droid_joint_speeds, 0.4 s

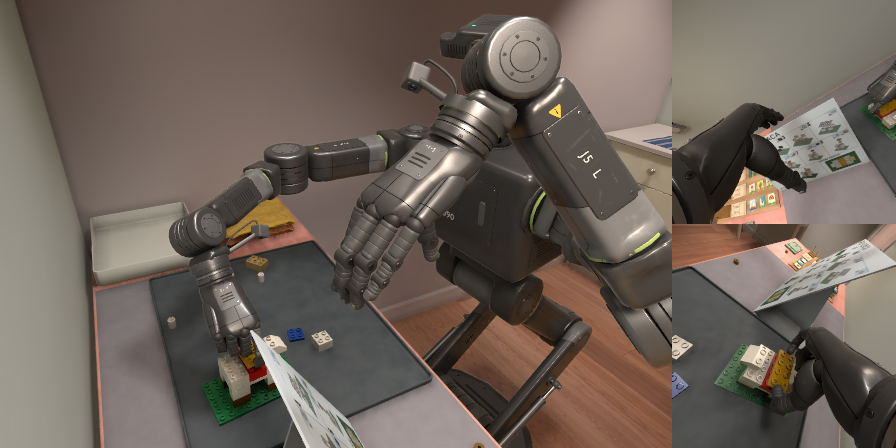R joints 96 13 -90 51 123 -71 -57, 594 1 93, -8 1 -100, -1 100 1, 36, tips 15 12 111, 15 81 111, 6 45 63, -11 43 56, -22 42 51. L joints 111 42 -51 90 71 -111 38, 525 259 397, 0 0 -100, -100 0 0, 96, tips 15 12 123, 21 -106 124, 4 -106 125, -13 -107 122, -28 -104 102. Torso joints 204. Base. Camera 782 545 656, -48 -73 -48, -84 54 2

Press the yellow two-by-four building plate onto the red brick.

[0.00, -0.03, -0.03, -0.03, -0.02, -0.02, 0.09, 0.79, 0.000, 0.000, 0.000, 0.000, 0.000, 0.000, 0.000, 0.000, 0.000, 0.000, 0.000, 0.000, 0.000, 0.000, 0.000, 0.00, 0.00, 0.00, 0.00, 0.00, 0.00, 0.00, 0.00, 0.000, 0.000, 0.000, 0.000, 0.000, 0.000, 0.000, 0.000, 0.000, 0.000, 0.000, 0.000, 0.000, 0.000, 0.000, 0.000, 0.000, 0.000, 0.000]
